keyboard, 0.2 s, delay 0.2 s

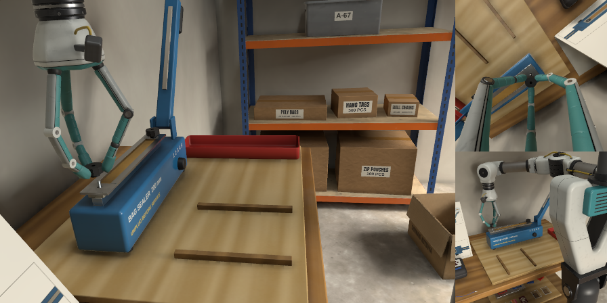R -208 203 488, 0 100 0, -98 0 -21, 21, tips 0 -17 199, 13 8 199, -15 9 199. Base. Camera 349, -2 36 93, 100 6 0

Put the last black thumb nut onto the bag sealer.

> d1 f4 s1 x15
